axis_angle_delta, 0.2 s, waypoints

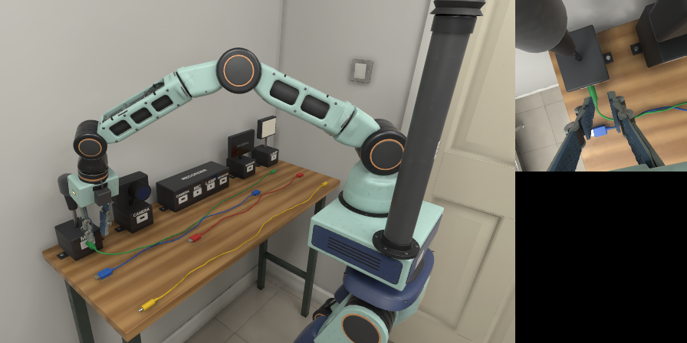R 578 426 90, 24 -2 -97, -3 -100 1, 27. Base. Camera -203 752 622, 56 -72 -42, -77 -63 4

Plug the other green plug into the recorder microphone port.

position: -0.9 -5.6 0.9; rotation: 0.00 0.00 -1.00 6.0; gripper: 3.0
